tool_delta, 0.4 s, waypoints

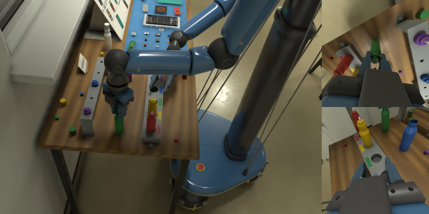R 57 823 851, -32 50 -80, -93 0 37, 50. L -83 779 672, 0 100 0, -78 0 62, 24. Base. Camera 891, 6 74 67, 100 -8 0

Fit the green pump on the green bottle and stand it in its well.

R501501501500500500500 L501500504500500596476 B501499500
